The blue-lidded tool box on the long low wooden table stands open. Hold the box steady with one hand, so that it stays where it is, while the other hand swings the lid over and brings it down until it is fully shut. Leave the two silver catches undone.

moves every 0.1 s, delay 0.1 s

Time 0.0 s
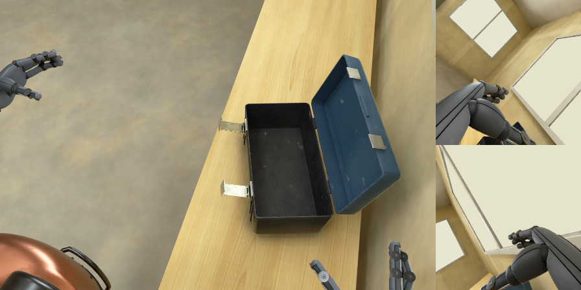C553 R547613290487496599595472511081t513490603i518589604m503590605r489590602e497557251 L423619380598485489490509401081t513510603i518411604m503411605r489410602e347562353

hold
R500502500 L500502500
R500508500e500509500 L500508500e500509500
R500517500e499517500 L500517500e500517499
R500523500e500523500 L500523500e500523500
R500526500e503525499 L500526500e501526504
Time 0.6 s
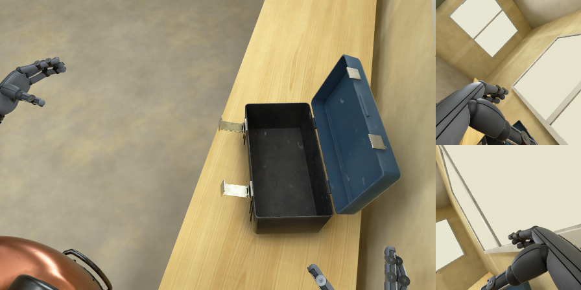C553 R547619290487496599595472511081t513490603i518589604m503590605r489590602e498564251 L423626380598485489490509401081t513510603i518411604m503411605r489410602e348568354

R500525500e503524499 L500525500e501525504
R500522500e501521500 L500522500e500522501
R499519500e499520500 L500519500e499520499
R499520500e499520500 L499520500e500520499
R500517500e498519501 L499517500e500518497
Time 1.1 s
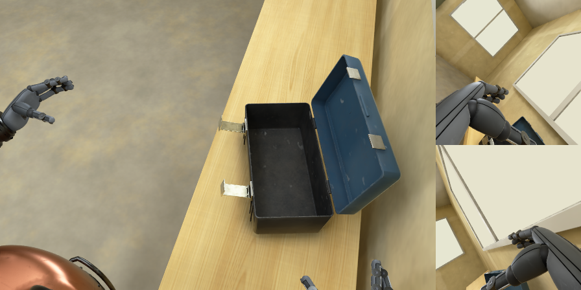C553 R547632290487496599595472511081t513490603i518589604m503590605r489590602e498576250 L422638380598485489490509401081t513510603i518411604m503411605r489410602e348581354

R500511500e496514502 L500511499e499512495
hold
hold
hold
hold
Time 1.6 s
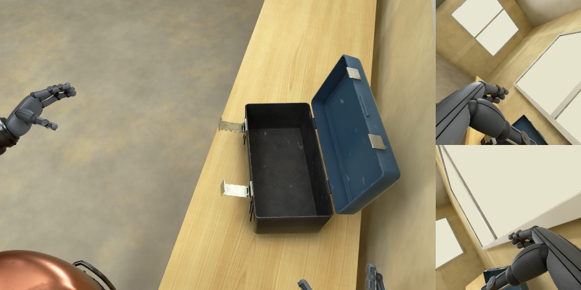C553 R547634290487496599595472511081t513490603i518589604m503590605r489590602e497579251 L423641380598485489490509401081t513510603i518411604m503411605r489410602e347583353

hold
R505499509499502503500 L506510497505502501500
R510497520498503506500 L513521492510504502500
R511494534495504508500 L520532487514505503500
R510492541491504509500 L524537482518506505500
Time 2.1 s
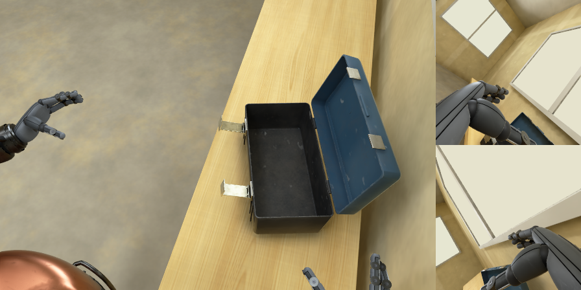C553 R550633298491498600598480509081t513490603i518589604m503590605r489590602e495576255 L428649377598489483485522404081t513510603i518411604m503411605r489410602e352592361

R508490547487503507500 L527541476521507506500
R507490550484501505500 L528543473521506507500
R507493551481499502500 L528544471521504508500
R507496549479498499500 L528542470520503508500e538536511
R509501547479497496500 L528542469520503508500e540534507
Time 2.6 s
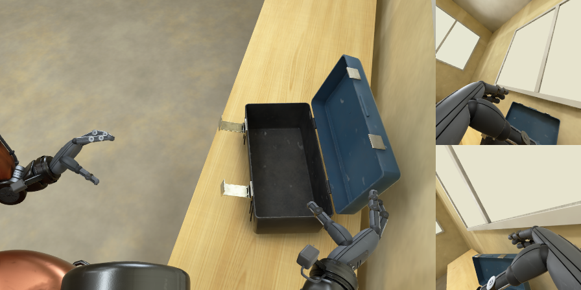C553 R555631325491528596599490513081t513490603i518589604m503590605r489590602e484568263 L442672362596511473472553420081t513510603i518411604m503411605r489410602e370614372

R511505545479497494500 L528542469520502509500e539532503
R514509543479497493500 L529541468520501510500e540532498
R516512540480496492500 L530541468520500510500
R519515539481496490500 L531541469520500510500
R521516540481497489500 L531541470519499511500
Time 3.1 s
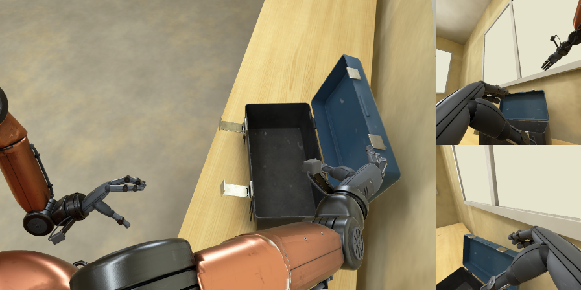C553 R563637347491562578596483525081t513490603i518589604m503590605r489590602e492572268 L458695345591536479459573445081t513510603i518411604m503411605r489410602e391631371

R522512543481498489500 L532541472519498512500
R522508545482498489500 L534540475519498513500e542522480
R522507546482499488500 L538540480518497514500e541518475
R524508545483500487500e521527535 L541539487517495515500
R523509544483501487500e516527542 L543533501515494517500
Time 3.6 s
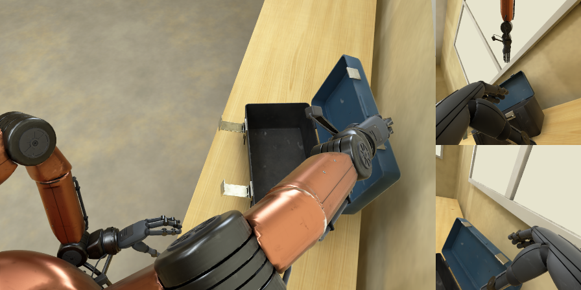C553 R574644368502583555591475534081t513490603i518589604m503590605r489590602e503582277 L474716334582558497445576467081t513510603i518411604m503411605r489410602e408642362

R523511541483502487500e512529546 L546526516513493518500
R522514535484504486500e506529546 L545517529509492516500
R519516530485505485500 L543511536505491515500
R514514522487507487500 L538506536502492512500
R510512513490508489500 L532505530501494509500
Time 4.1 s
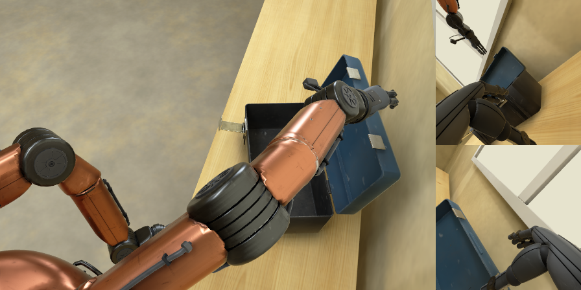C553 R586651386526593527585465539081t513490603i518589604m503590605r489590602e509597300 L498729347560578519428563471081t513510603i518411604m503410605r489410602e420642351

R506508507494507491500 L526505521500496506500
R503505504496505493500 L520505512500498503500
R501502501498503496500 L511503506
hold
hold
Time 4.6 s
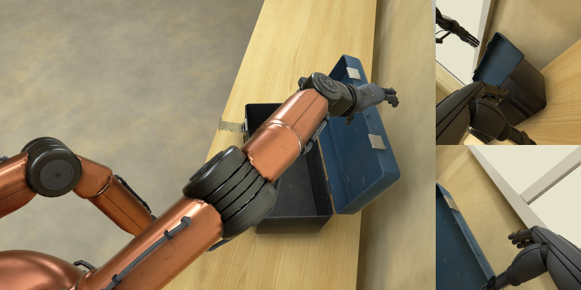C553 R588655389539591516584458534081t513490603i518589604m503590605r489590602e506604311 L508732355553582522425558468081t513510603i518411604m503410605r489410602e424644347

hold
hold
R504508499 L510506500
R508517499 L519512500
R512525499 L519512500
R513525499 L514508500
